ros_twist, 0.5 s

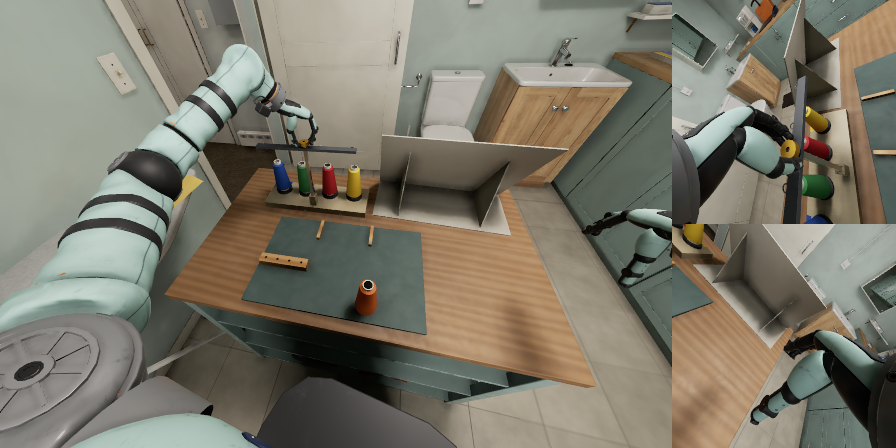R 488 -291 233, 0 0 -100, 99 15 0, 81, tips 13 -10 103, 18 89 104, 3 90 105. L 643 332 255, -1 1 -100, -75 66 1, 25, tips 13 -20 104, 20 -57 105, 6 -58 105. Base. Camera 143 31 557, 61 27 -75, 36 -93 -5

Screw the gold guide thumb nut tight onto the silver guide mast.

right_twist: {linear: {x: 0.000, y: 0.000, z: 0.000}, angular: {x: 0.00, y: 0.00, z: 0.00}}
right_gripper: {position: 0.081}
right_thumb: {thumb_x: 0.000, thumb_y: 0.000, thumb_z: 0.000}
right_index: {index_x: 0.000, index_y: 0.000, index_z: 0.000}
right_middle: {middle_x: 0.000, middle_y: 0.000, middle_z: 0.000}
left_twist: {linear: {x: 0.000, y: -0.002, z: -0.001}, angular: {x: 0.00, y: -0.01, z: 1.93}}
left_gripper: {position: 0.032}
left_thumb: {thumb_x: 0.000, thumb_y: 0.002, thumb_z: 0.000}
left_index: {index_x: 0.000, index_y: -0.004, index_z: 0.000}
left_middle: {middle_x: 0.000, middle_y: -0.003, middle_z: 0.000}
cmd_vel: {linear: {x: 0.000, y: 0.000}, angular: {z: 0.000}}
